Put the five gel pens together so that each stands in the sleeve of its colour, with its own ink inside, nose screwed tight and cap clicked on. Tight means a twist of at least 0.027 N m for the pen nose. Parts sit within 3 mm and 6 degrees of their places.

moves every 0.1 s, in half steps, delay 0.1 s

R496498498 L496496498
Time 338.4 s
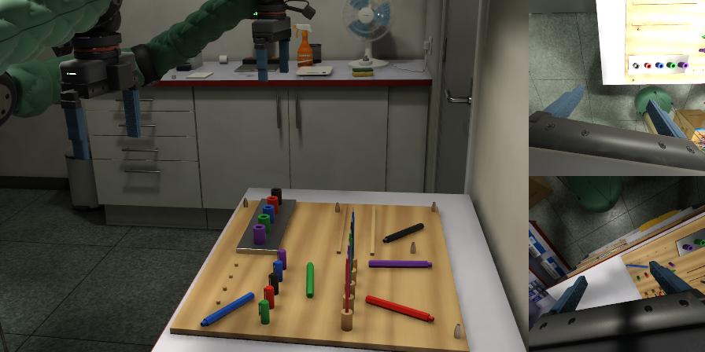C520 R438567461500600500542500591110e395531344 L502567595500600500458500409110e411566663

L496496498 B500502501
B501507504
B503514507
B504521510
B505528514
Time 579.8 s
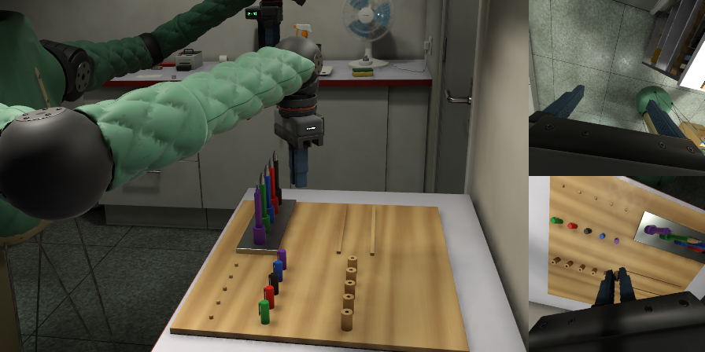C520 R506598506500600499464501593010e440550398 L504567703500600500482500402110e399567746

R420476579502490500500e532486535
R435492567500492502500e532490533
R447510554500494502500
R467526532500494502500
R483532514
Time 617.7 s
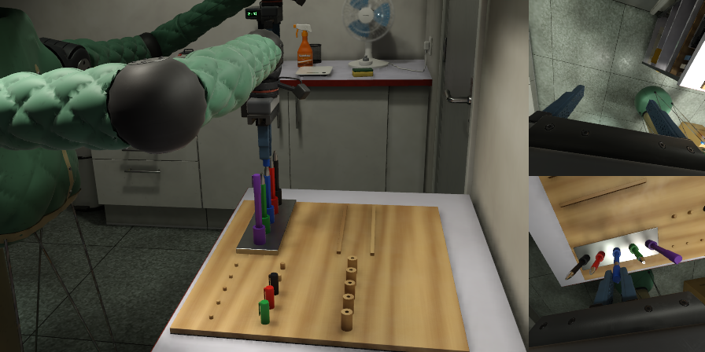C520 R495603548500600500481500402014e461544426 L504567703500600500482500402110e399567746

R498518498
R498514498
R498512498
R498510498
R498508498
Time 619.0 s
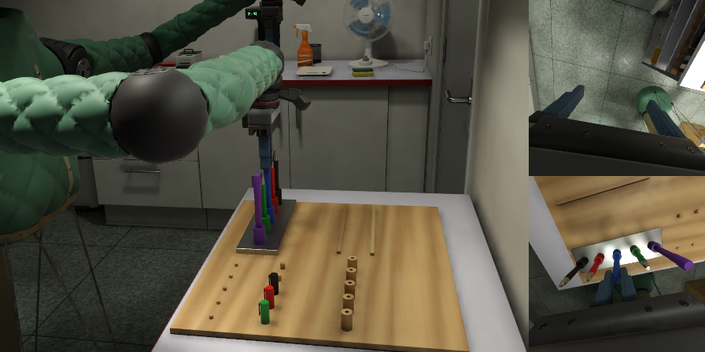C520 R496606548500600500481500402014e462546426 L504567703500600500482500402110e399567746

hold
hold
hold
hold
R498466498
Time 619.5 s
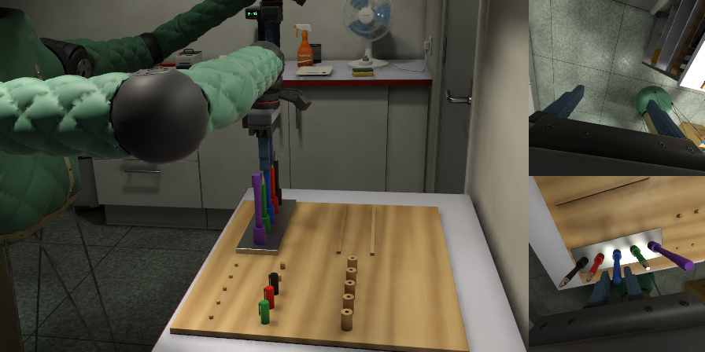C520 R496606548500600500481500402026e462546426 L504567703500600500482500402110e399567746

R497438492
R498430460e482466478
R500444422e462476446
R502472389e448498423
R503502375e438516412
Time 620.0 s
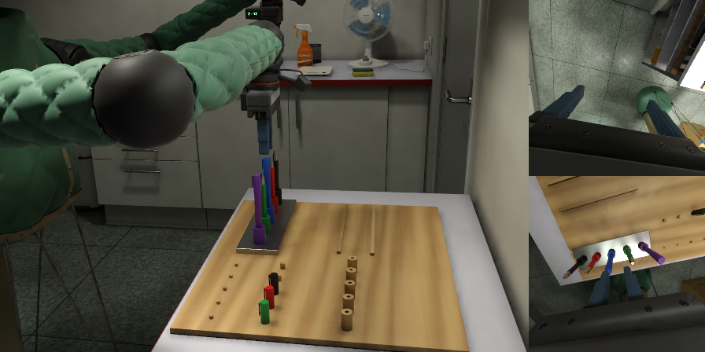C520 R496594538500600500480500402026e453540415 L504567703500600500482500402110e399567746

R503524373
R503532377
R501536381
R501540377
R502546383e431528435
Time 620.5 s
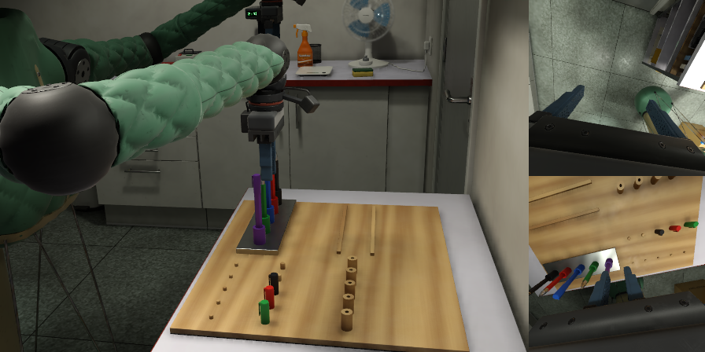C520 R497602504500600500481500402026e434548393 L504567703500600500482500402110e398567746

R502554385
R501560397
R501564415
R500562442
R500562462
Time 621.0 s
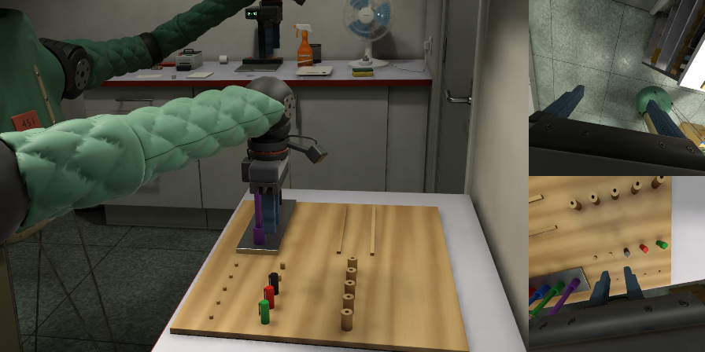C520 R497616481500600500481500402026e419556381 L504566703500600500482500402110e399567746

R500550482500498498500
R497540490
R498526496e509508505
R498518498
R498508498
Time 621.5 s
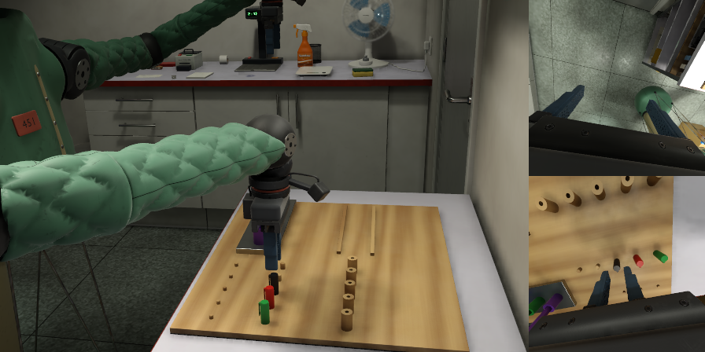C520 R497628478500600500481500402026e417559380 L504567703500600500482500402110e399567746

R498504498
hold
hold
hold
R498512500
R498526500
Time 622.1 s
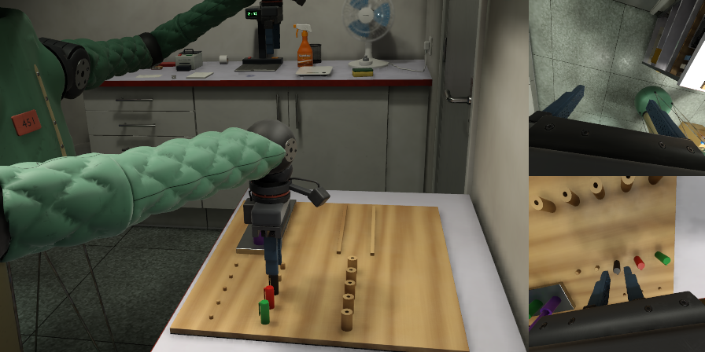C520 R497629478500600500481500402026e417560380 L504567703500600500482500402110e399567746

R496532498
R498526498
R498518498
R498510498
hold
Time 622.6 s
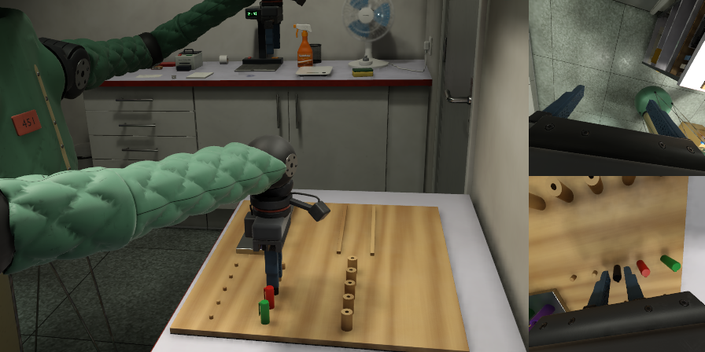C520 R497636478500600500481500402026e418563380 L504567703500600500482500402110e399567746

hold
R498498498500500500474
hold
hold
hold
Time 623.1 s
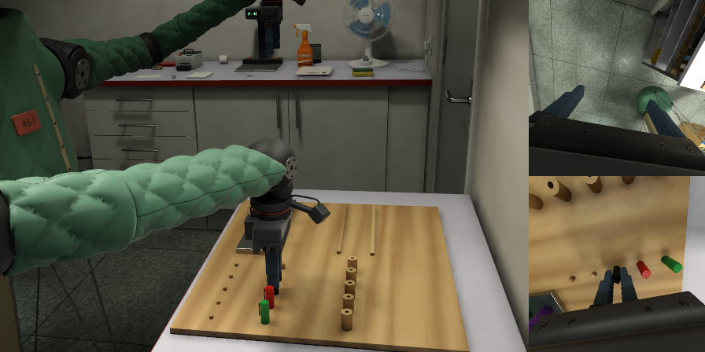C520 R497636478500600500481500402014e418563380 L504567703500600500482500402110e399567746

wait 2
R498468500
R497436506
R497412530e526462517 Le504488500
R499406562e548458533 Le504480500
R501416588e570464551
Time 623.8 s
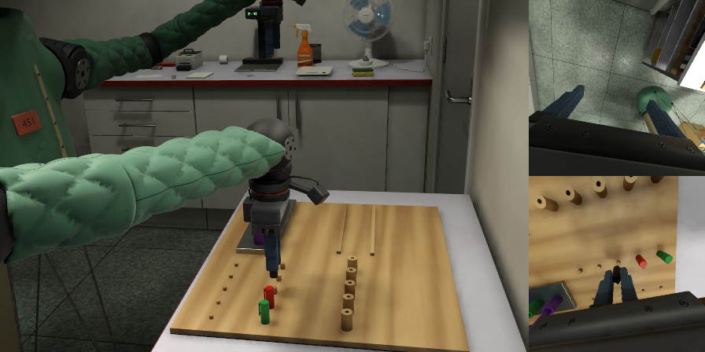C520 R497621484501600500481500402014e422556383 L503566703500600500482500402110e398567746

R501428602e579470562
R502436608e582468570
R500440613
R500444611
R500444613
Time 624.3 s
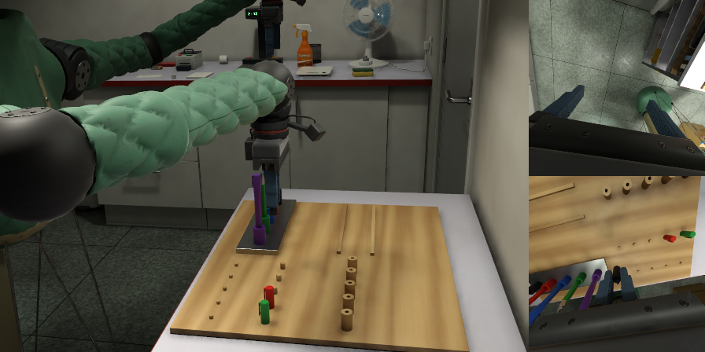C520 R498606509500600500481500402014e441548399 L504567703500600500482500402110e398567746

R500448617
R500450617
R500454617e571470603
R499456619
R501460619
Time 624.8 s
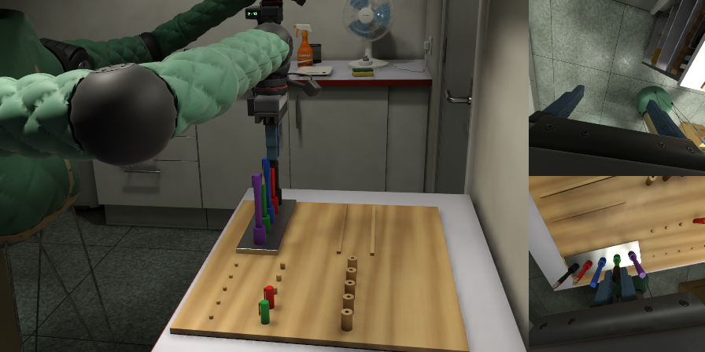C520 R500594539500600500481500402014e458540422 L504567703500600500482500402110e398566746

R499466619
R500476613
R499488601
R500510578
R498528557
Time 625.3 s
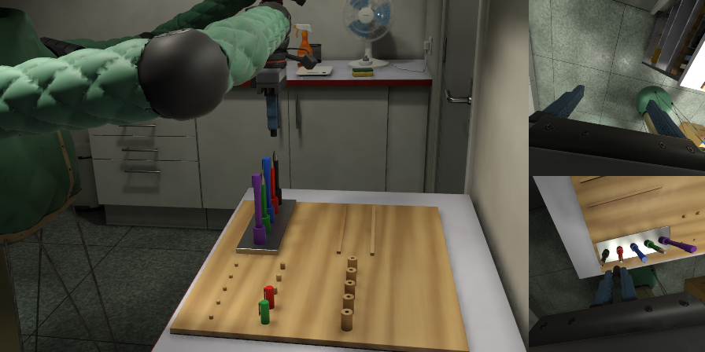C520 R500589568500600500481500402014e470537446 L504567703500600500482500402110e398566746

R499538528
R497536510
R498524500
R498516498
R498508498
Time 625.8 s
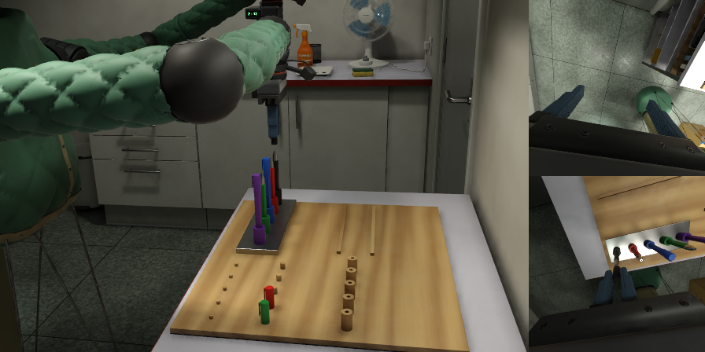C520 R501597574500600500481500402014e472541450 L504567703500600500482500402110e398566746

R496504498
hold
hold
hold
R500508498
R500520498
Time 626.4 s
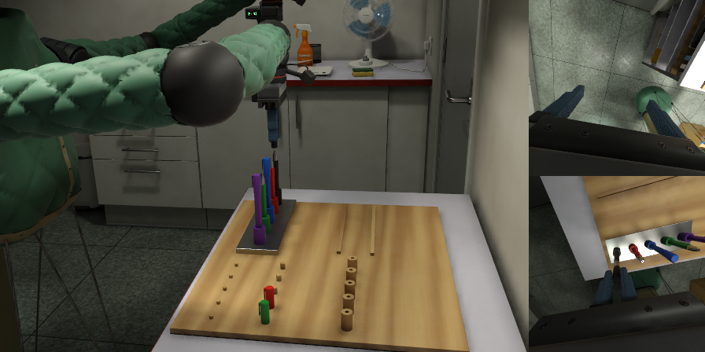C520 R501598574500600500481500402014e472542450 L504567703500600500482500402110e398566746

R500526500
R498522500
R498516498
R496514498
R498512498
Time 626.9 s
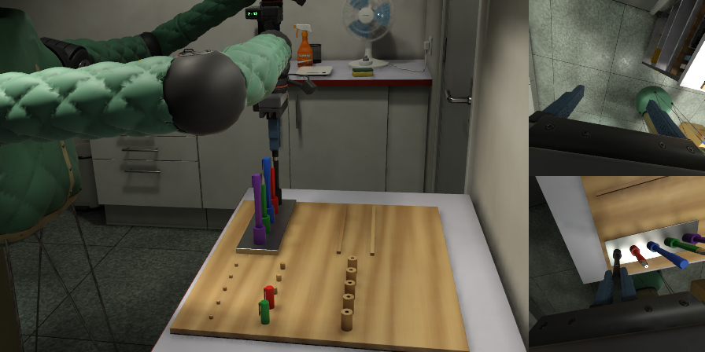C520 R501605574500600500481500402014e473545450 L504567703500600500482500402110e398566746

R498508498
R498506498
R498508498
R498508498
R498506498500502500500
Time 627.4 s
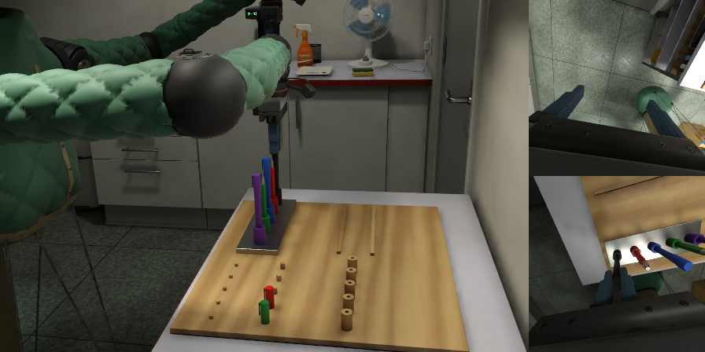C520 R501606574500600500481500402014e473546450 L504567703500600500482500402110e398566746

hold
hold
R498502498
R498500498500500500512
R498498498
hold
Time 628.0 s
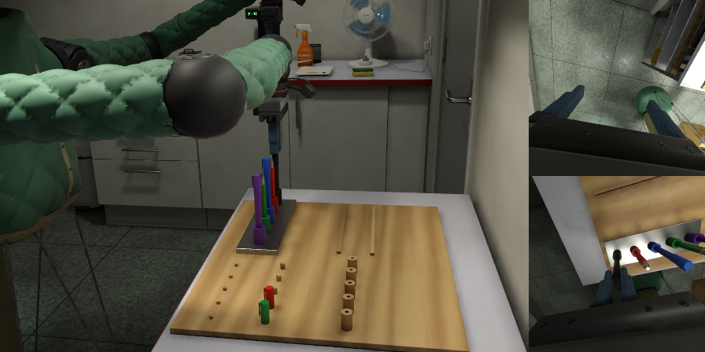C520 R501606574500600500480500402017e473546450 L504567703500600500482500402110e398566746

hold
hold
hold
R498466498e501482508
R497436490
R495426454
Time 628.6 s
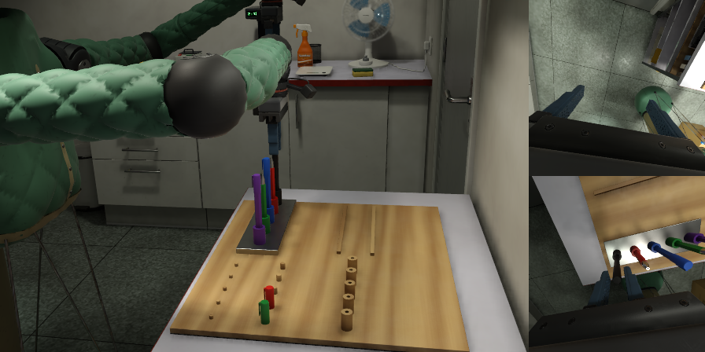C520 R501602574500600500481500402026e472541450 L504567703500600500482500402110e398566746

R491444412
R491468380
R492490366
R492508364
R490512370
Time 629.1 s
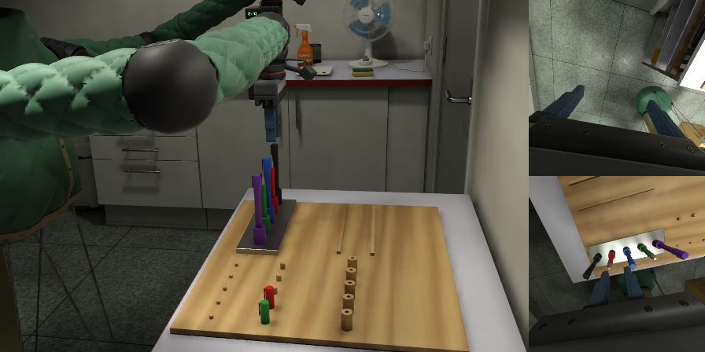C520 R499594548500600500481501402026e460540424 L504566703500600500482500402110e398566746

R490516370e437518404
R490518368e432518407
R490520370e428518411
R490522368
R492524368
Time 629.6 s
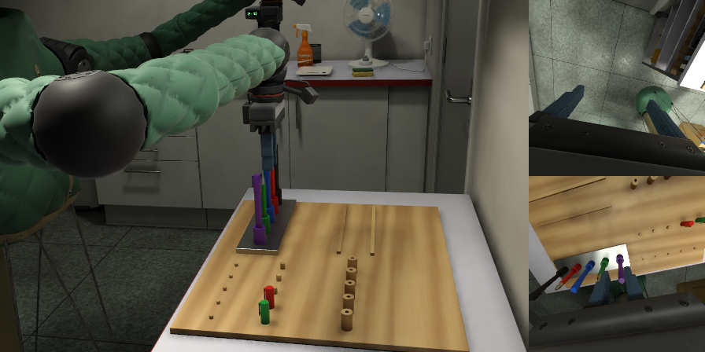C520 R497599515500600500481500402026e439545398 L504567703500600500482500402110e398567746

R492526372
R490530370
R490532370e412524431
R490538372e417522442
R491542376e418524446
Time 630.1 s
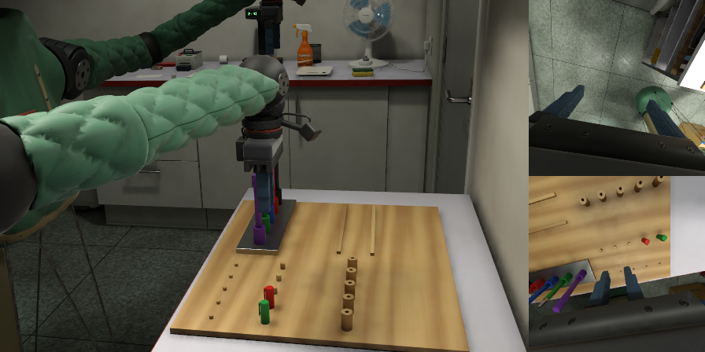C520 R495607482500600500481500402026e416551379 L504567703500600500482500402110e398567746

R492546390e431526459
R493550400e440524468
R494552428
R496552448
R497546472
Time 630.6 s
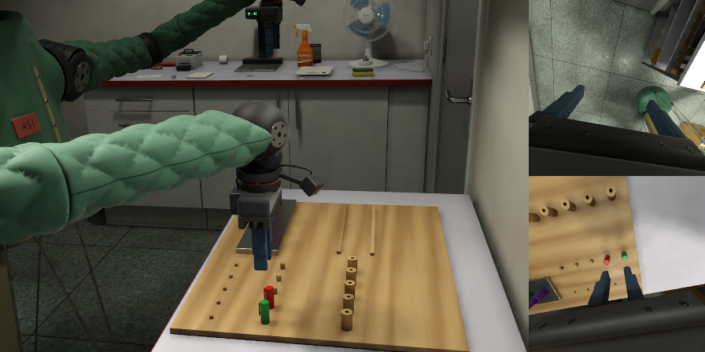C520 R493620458500600500481500402026e400557371 L504567703500600500482500402110e399567746

R497540486
R498528496
R498518498
R498510498
R498504498
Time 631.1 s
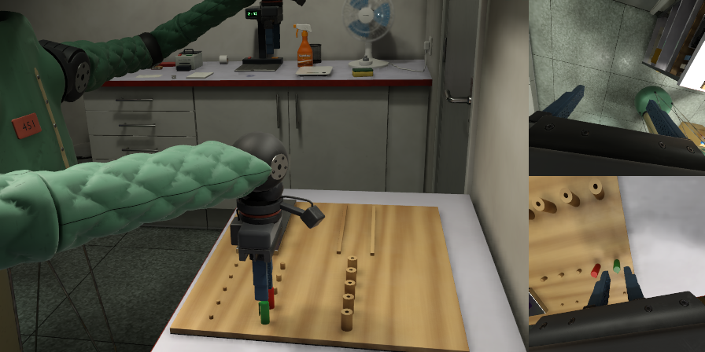C520 R493628456500600500481500402026e399560371 L504567703500600500482500402110e399567746

hold
hold
hold
R498512498e511496505
R498526498e513502507
R498530498
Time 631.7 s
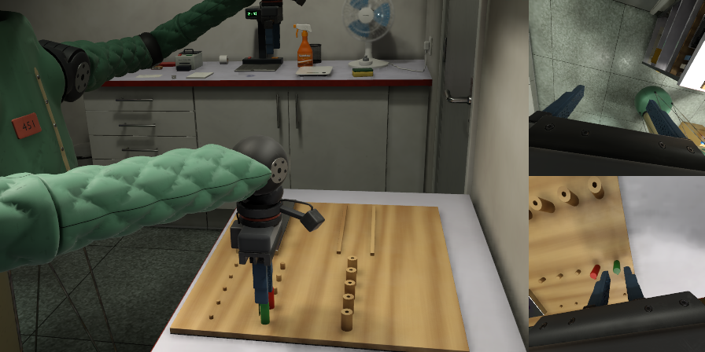C520 R493630456500600500481500402026e400560371 L504566703500600500482500402110e398567746

R498528500
R498516500
R498510498
hold
R498500498
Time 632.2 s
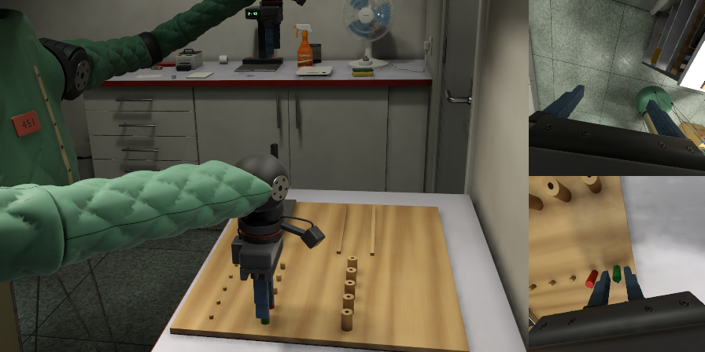C520 R493636455500600500481500402026e400562371 L504567703500600500482500402110e398567746

R498498500500500500474
hold
hold
hold
hold
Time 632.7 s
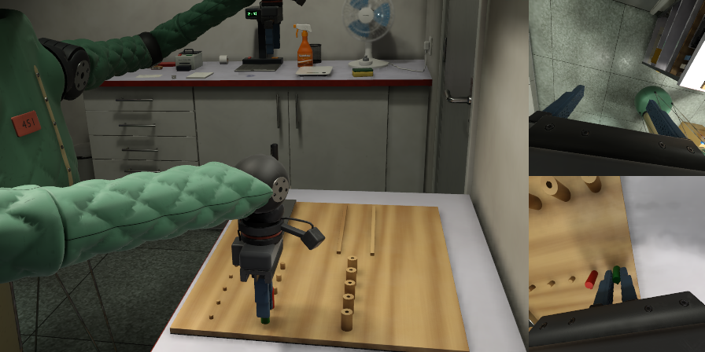C520 R493636456500600500481500402014e400562371 L504567703500600500482500402110e398567746

hold
R498464498
R498428504
R497398530
R495394563e547460523
R498398593e570458537
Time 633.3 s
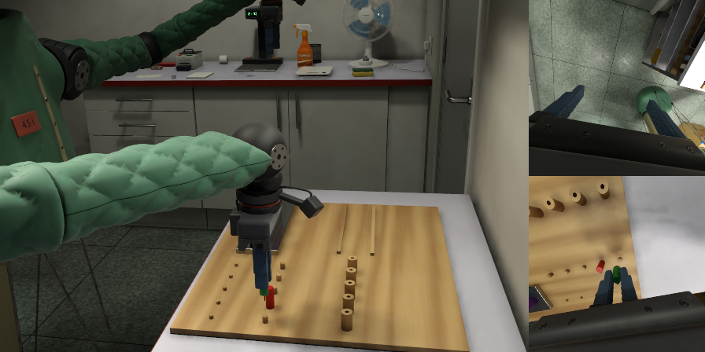C520 R493619462500600500481500402014e403556373 L503566703500600500482500402110e398567746

R498412611e581460544
R496432617e588468553
R497436621e593466562
R495440625
R496442631
